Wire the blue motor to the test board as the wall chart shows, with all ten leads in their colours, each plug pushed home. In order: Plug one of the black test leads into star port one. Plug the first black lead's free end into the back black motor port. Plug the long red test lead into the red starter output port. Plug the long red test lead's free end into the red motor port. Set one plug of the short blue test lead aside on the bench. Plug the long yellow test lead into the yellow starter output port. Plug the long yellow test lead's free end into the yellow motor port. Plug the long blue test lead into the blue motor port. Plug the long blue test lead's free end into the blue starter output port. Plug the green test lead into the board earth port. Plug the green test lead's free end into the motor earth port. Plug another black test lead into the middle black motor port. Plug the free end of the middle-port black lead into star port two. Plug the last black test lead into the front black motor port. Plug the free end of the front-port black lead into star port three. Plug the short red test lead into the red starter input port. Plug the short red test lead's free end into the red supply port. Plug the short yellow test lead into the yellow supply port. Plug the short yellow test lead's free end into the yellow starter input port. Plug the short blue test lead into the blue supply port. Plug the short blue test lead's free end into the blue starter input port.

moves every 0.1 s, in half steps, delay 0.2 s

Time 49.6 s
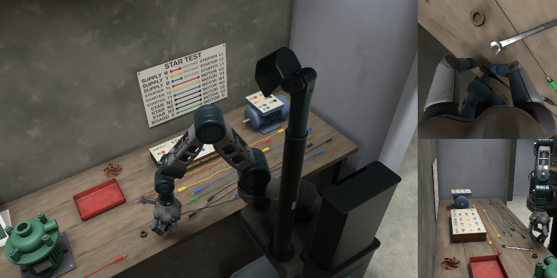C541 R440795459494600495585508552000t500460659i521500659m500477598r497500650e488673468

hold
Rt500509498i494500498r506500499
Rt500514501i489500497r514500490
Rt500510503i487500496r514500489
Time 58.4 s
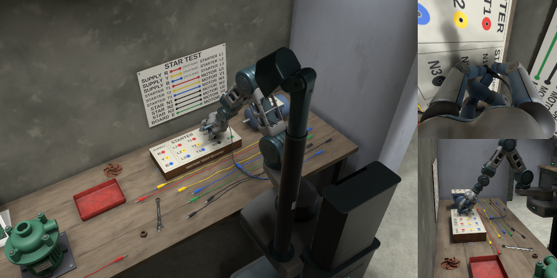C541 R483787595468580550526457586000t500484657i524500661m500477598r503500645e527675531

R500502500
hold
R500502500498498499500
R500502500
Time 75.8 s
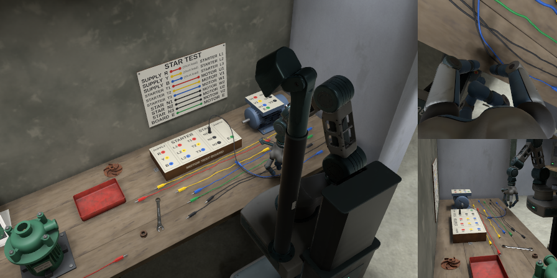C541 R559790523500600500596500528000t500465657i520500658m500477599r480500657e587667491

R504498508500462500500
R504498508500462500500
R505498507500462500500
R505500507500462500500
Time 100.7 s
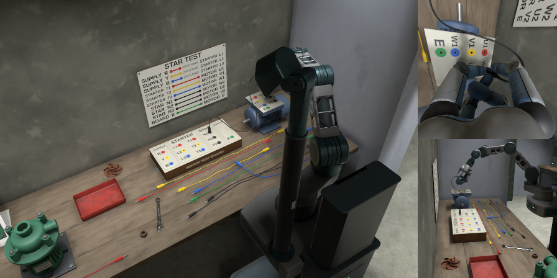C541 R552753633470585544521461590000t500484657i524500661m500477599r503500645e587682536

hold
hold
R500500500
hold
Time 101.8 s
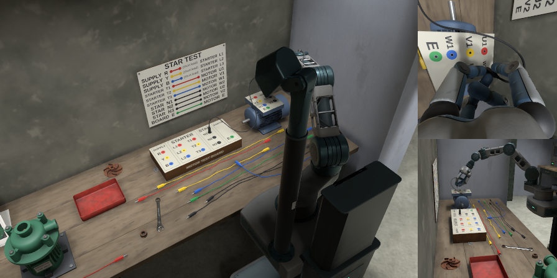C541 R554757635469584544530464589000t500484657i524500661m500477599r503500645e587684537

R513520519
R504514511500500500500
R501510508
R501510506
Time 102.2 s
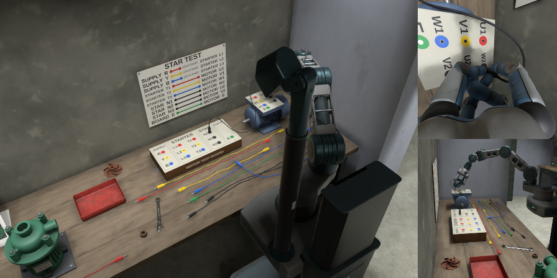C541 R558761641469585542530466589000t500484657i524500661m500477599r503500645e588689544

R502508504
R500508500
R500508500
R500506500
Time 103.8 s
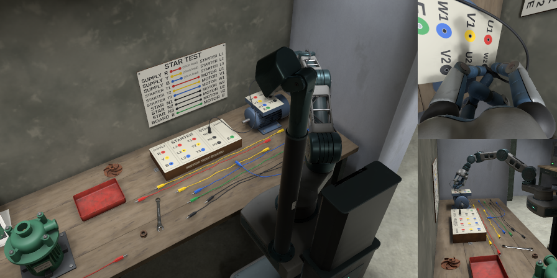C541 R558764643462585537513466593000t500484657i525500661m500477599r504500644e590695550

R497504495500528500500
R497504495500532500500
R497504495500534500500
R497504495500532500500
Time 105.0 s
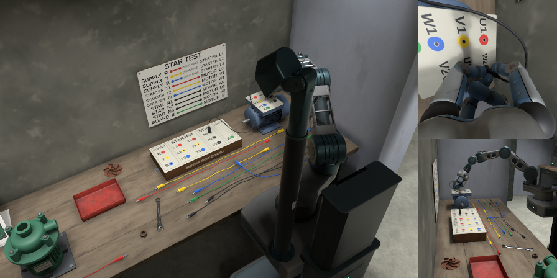C541 R558765642470585544533466588000t500484657i525500661m500477599r503500644e587691545

hold
hold
Rt500496501i499500500r487500508
Ri499500500r486500509
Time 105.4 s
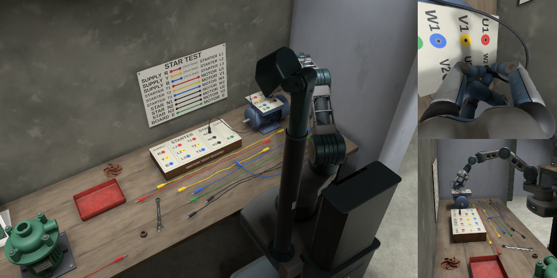C541 R558765642469585543530466589000t500484657i525500661m500477599r503500644e588692546

Ri499500500r485500509
R500502503498498499500r487500506
Rt500496501i499500499r489500503
Rt500495501r490500502
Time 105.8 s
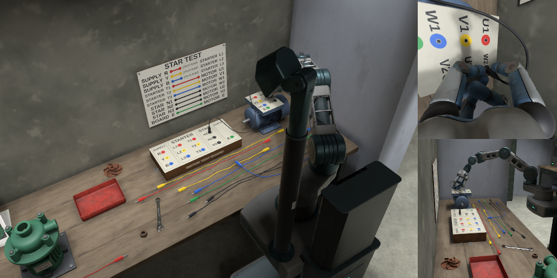C541 R558765642469585543530466589000t500482657i525500661m500477599r490500653e588692546

Rt500494502
Rt500494502i498500499
Rt500494502r498500500
Rr497500500
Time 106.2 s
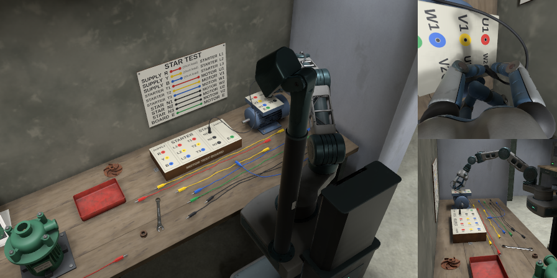C541 R558765642469585542530466589000t500480657i525500661m500477599r479500655e588692547

Rt500495503i497500500r498500500
Rr499500500
R498502499500500497500t500496503
R494496501499504486500r501500500
R489490501497506472500t500497502
R490490499498504477500t500499500i498500499
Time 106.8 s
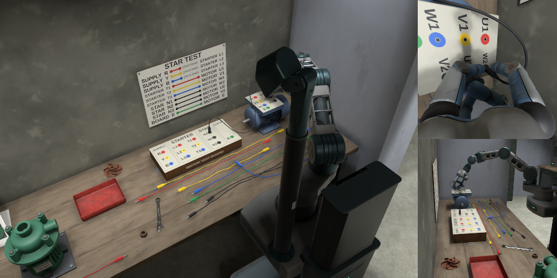C541 R558765642471586542530466589000t500479658i525500661m500477599r477500655e588692546

Rt500502498i500500499
Ri503500499r500500501
Rt500502499i506500499
Ri505500499
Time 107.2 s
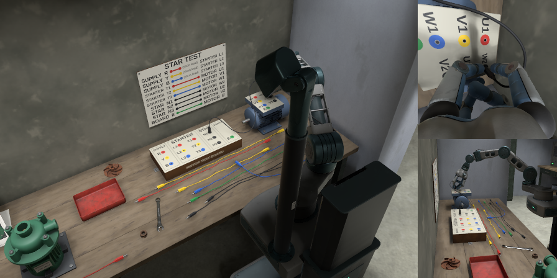C541 R557763642482589542528464589000t500479658i523500660m500477599r478500655e581690546

R500500500i503500498r500500501
Rr500500501
hold
R497498500501502496500
R493490502500504482500
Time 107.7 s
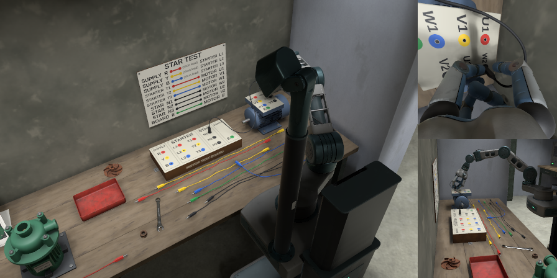C541 R557763642482589542528464589000t500480658i528500658m500477599r478500657e581690546

R485482503499506467500
R480478502498508462500
R484482500497510466500
R493488499500506479500
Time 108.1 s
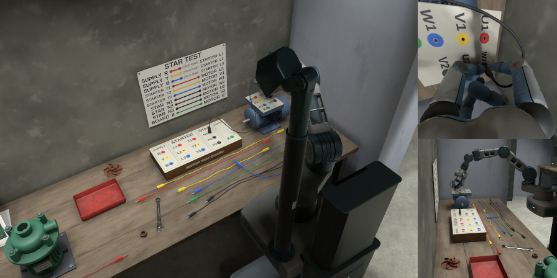C541 R557762643494591542525461588000t500480658i528500658m500477599r478500657e575689546

hold
R503498500500502497500
hold
hold
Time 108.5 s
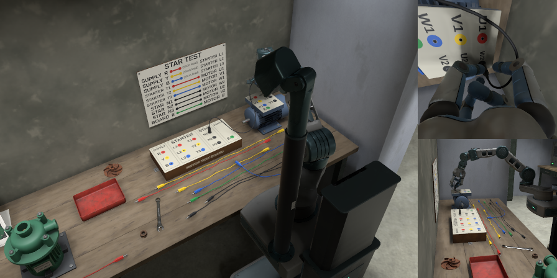C541 R555759643510590541522457588000t500480658i528500658m500477599r478500657e565689547

hold
hold
hold
hold
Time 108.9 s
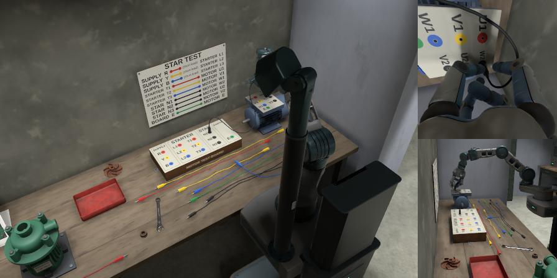C541 R555759643510591541523458588000t500480658i528500658m500477599r478500657e565689548

R501500498i493500501r507500501
Ri484500494r516500493
Ri484500493r516500492
Ri484500493r516500492
Ri486500493r514500491
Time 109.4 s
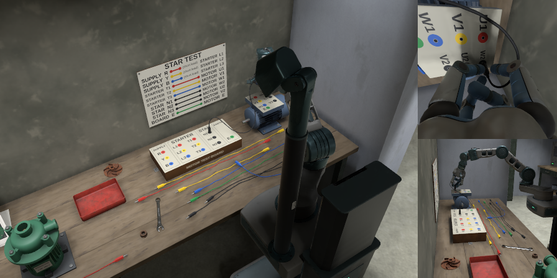C541 R555759643510591541523458588000t500480658i518500656m500477599r488500654e565689547

Ri486500492r514500490
Ri485500491
Ri486500491r514500490
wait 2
R500506500
R500512500
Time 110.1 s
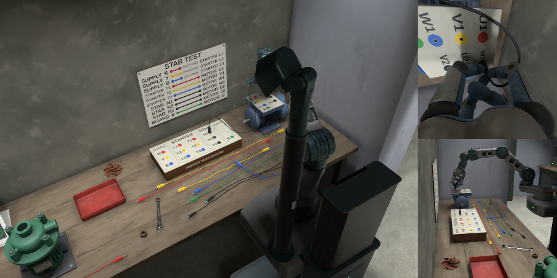C541 R555759643510591541523458588000t500480658i512500653m500477599r493500652e565689547

R500518500
R500522500
R500526500
R500530500
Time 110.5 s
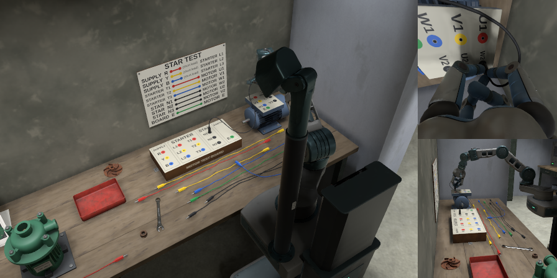C541 R555760643510590542523457587000t500480658i512500652m500477599r493500651e565689548

R500534500
R500530500
R498534499
R498536499
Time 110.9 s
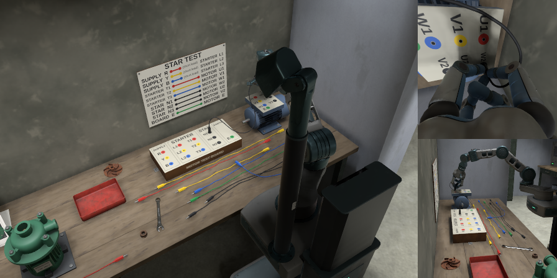C541 R555761643510590542523456587000t500480658i512500652m500477599r493500651e565690548

hold
hold
R498528499
R498522499t500500499
R498516499
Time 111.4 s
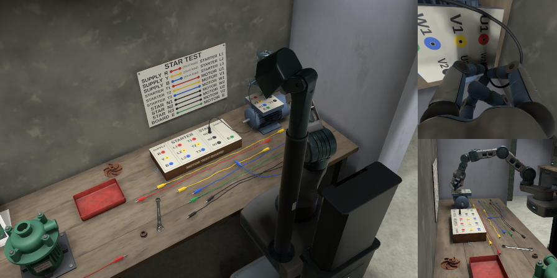C541 R555762643510590543523456587000t500480658i512500651m500477599r493500650e565690548

R498510499
hold
Rt500500501
hold
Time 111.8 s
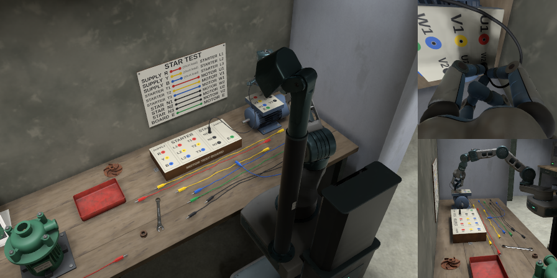C541 R555761643510590542523457587000t500480657i512500652m500477599r493500650e565689548

hold
Rt500488500i504500499r494500501
Rt500486500i507500500r493500500
Rt500488500i507500500r493500500
Ri507500499r493500500
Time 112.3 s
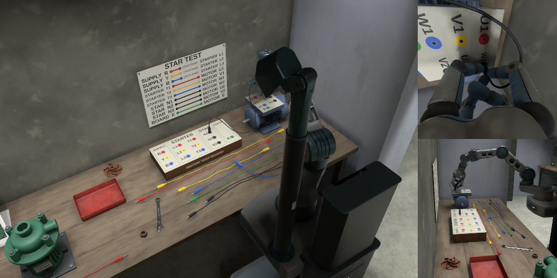C541 R555761643510590542523457587000t500473658i513500651m500477599r491500650e565689548

Ri507500500r490500502
Ri503500503r492500505
Ri496500502r499500503
Ri493500501r503500502
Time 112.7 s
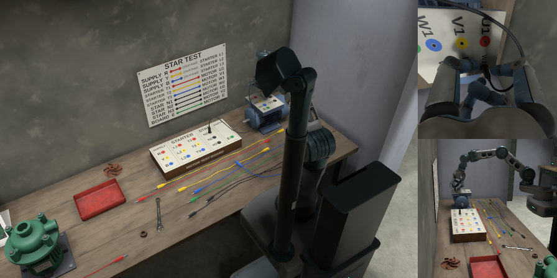C541 R555763643510591541522458588000t500465658i522500651m500477599r481500651e565690548

Ri495500502r503500502
Ri499500503r500500503
Ri501500503
Ri503500503
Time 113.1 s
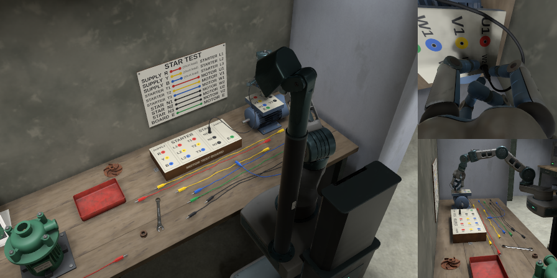C541 R555763643510591541522458588000t500465658i517500654m500477599r481500655e565690548

R500496500r499500501
R500486497499502502500
R498470496497504503500
R498448493497506503500
R498430490496508505500
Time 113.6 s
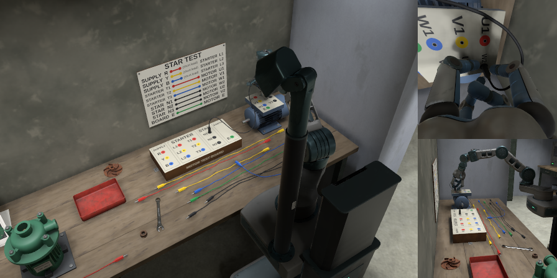C541 R555762642510591541523458588000t500465658i520500658m500477599r480500658e565689548

R494414485495512506500
R485410477495512506500
R461438457493512505500
R439472436493512505500e476478467
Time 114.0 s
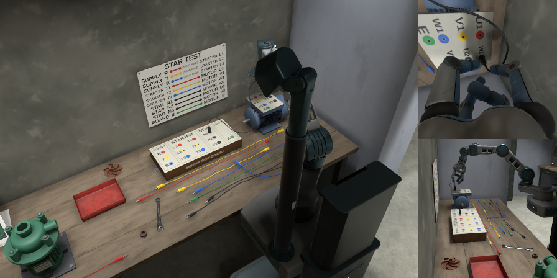C541 R555747640509592538530461587000t500465658i520500658m500477599r480500658e563685546

R425502424493512505500e482482459
R425516422493510505500e485484459
R422522422493510505500
R421524423495510503500
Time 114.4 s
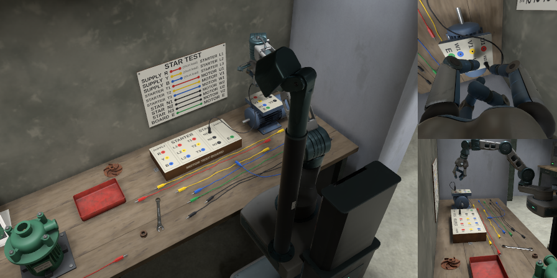C541 R543740628508594533539466586000t500465658i520500658m500477599r480500658e559680540

R421522423495510503500
R421522423493510505500
R421522423493510505500
R421522423493510505500
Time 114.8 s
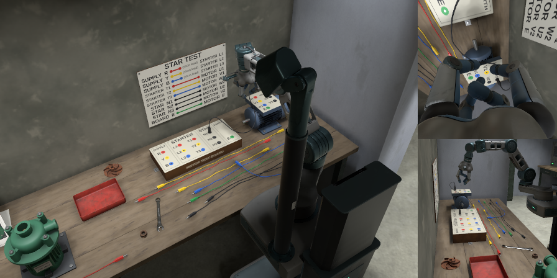C541 R526744612508595530546470583000t500465658i520500658m500477599r480500658e555677531

R421522423493510505500e475506477
R422522425493510505500
R424522423493510505500
R421520423493510505500
